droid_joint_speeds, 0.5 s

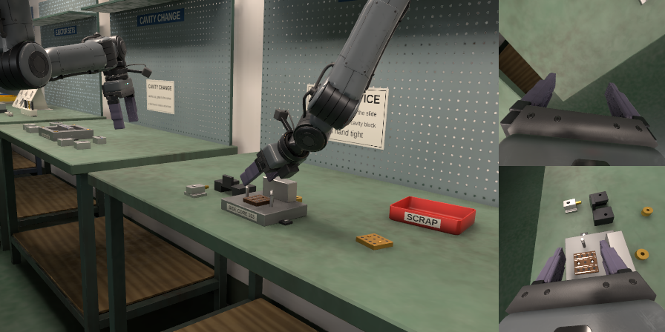R joints 18 71 -109 102 34 10 -142, 206 -276 91, 49 62 -61, 78 -62 0, 66. L joints -4 -5 -7 107 13 -97 87, 426 163 179, 11 -14 -98, -99 -6 -10, 94. Torso joints 649. Base. Camera -834 -458 336, 96 19 -20, 20 -98 2

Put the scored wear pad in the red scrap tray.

[-0.03, -0.07, 0.01, -0.11, 0.02, 0.02, 0.03, 0.30, 0.00, 0.00, 0.00, 0.00, 0.00, 0.00, 0.00, 0.00, 0.000, 0.000, 0.000, 0.000]
